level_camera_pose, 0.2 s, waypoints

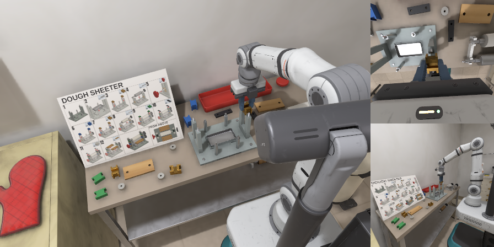R 148 765 734, 0 100 0, 96 0 29, 27. Base. Camera 1697, -8 75 65, 99 10 0
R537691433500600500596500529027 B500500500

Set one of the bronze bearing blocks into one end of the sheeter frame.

R537692434500600500596500529000
